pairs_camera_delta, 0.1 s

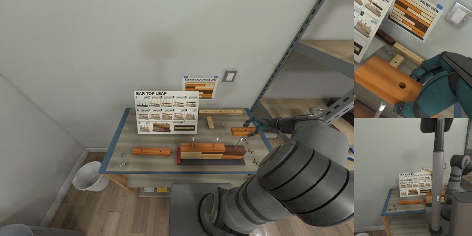R 341 62 571, -33 64 70, -2 -74 67, 34, tips 13 15 105, 17 62 105, 3 62 105. Base. Head 0 47. Camera 713, 0 -68 -73

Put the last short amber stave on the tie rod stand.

position x=-7 y=+18 z=-6 rotation rx=-0.1 ry=-0.7 rz=+0.5 grip=-15 thumb thumb_x=+1 thumb_y=+23 thumb_z=-6 index index_x=+0 index_y=-15 index_z=-4 middle middle_x=+0 middle_y=-8 middle_z=-2 | base forward=+0 left=+0 turn_left=+0.0
